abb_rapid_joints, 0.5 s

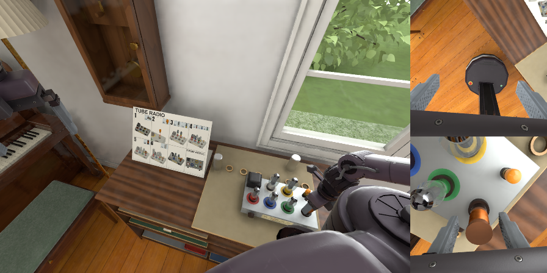R joints 77 115 -122 107 -47 -7 83, 165 -537 119, 0 0 -100, -9 -100 0, 57. L joints 149 17 -133 90 -74 55 148, 493 137 549, 0 0 -100, 0 -100 0, 110. Torso joints 866. Base. Head -29 46. Camera 124 -41 798, 61 -33 -72, -48 -88 0
T_ROB_R: MoveAbsJ [77.4,115.1,-122.2,107.4,-46.6,-7.0,83.0], vmax, fine, tool0;
T_ROB_R: g_MoveTo 56.6;
T_ROB_L: MoveAbsJ [149.3,17.4,-132.5,89.9,-74.3,55.1,148.3], vmax, fine, tool0;
T_ROB_L: g_MoveTo 110.0;
Set_torso [865.7];
Set_base [0.0,0.0,0.0];
Set_head [-28.7,45.8];

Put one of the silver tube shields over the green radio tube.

T_ROB_R: MoveAbsJ [76.1,118.7,-111.3,110.2,-56.3,-4.9,83.7], vmax, fine, tool0;
T_ROB_L: MoveAbsJ [149.2,17.3,-132.6,89.8,-74.3,55.2,148.2], vmax, fine, tool0;
Set_base [-0.1,0.0,0.0];
Set_head [-28.6,45.8];
